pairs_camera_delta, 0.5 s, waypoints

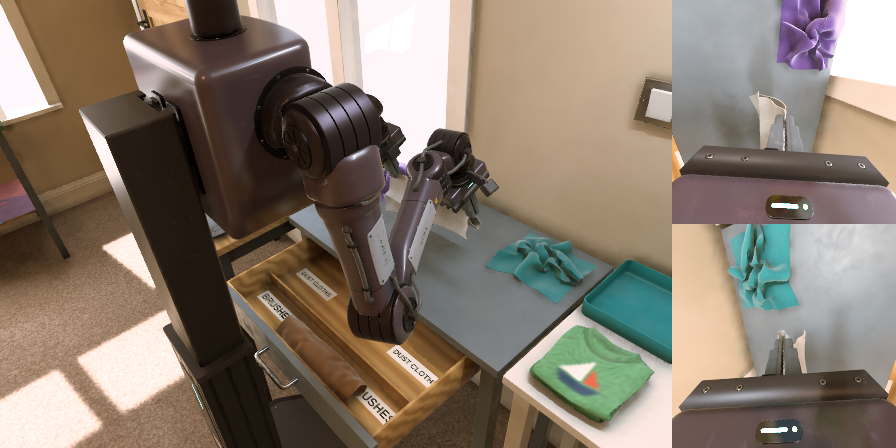R 301 -30 1078, 41 55 72, -67 72 -17, 2. L 150 -133 1242, 41 56 72, 68 -72 16, 3. Base. Camera 1613, -10 -80 -59

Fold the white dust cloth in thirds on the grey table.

R: position x=-18 y=-21 z=-30 rotation rx=+6.4 ry=+4.0 rz=-6.4 grip=+3 | L: position x=-18 y=-20 z=-30 rotation rx=+5.8 ry=+4.1 rz=-6.8 grip=+1 | base forward=+0 left=+0 turn_left=+0.0
